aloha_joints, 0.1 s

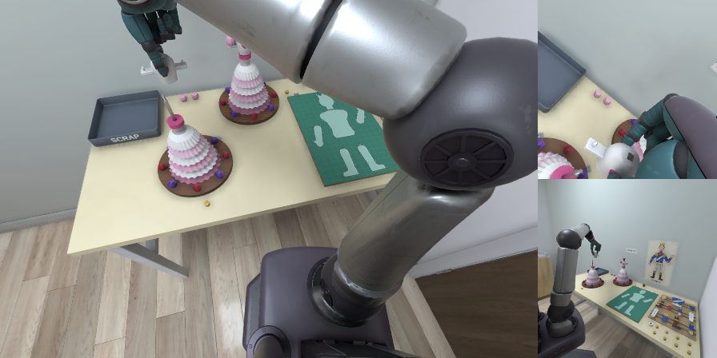R joints -18 12 45 68 -33 75 41, 403 370 306, 0 0 -100, 95 32 0, 17, tips 15 23 124, 15 66 126, 7 45 63, -10 43 56, -22 42 51. Torso joints 436. Base. Camera 9 157 546, 52 2 -86, 3 -100 0
[-0.309, 0.209, 0.784, 1.187, -0.573, 1.308, 0.724, 0.18, 0.015, 0.023, 0.124, 0.015, 0.066, 0.126, 0.007, 0.045, 0.063, -0.010, 0.043, 0.056, -0.022, 0.042, 0.051, 0.436, 0.000, 0.000, 0.000]

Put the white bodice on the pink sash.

[-0.380, 0.216, 0.788, 1.197, -0.622, 1.337, 0.821, 0.02, 0.016, 0.035, 0.121, 0.017, 0.053, 0.123, 0.007, 0.045, 0.063, -0.010, 0.042, 0.056, -0.022, 0.042, 0.050, 0.436, 0.000, 0.000, 0.000]
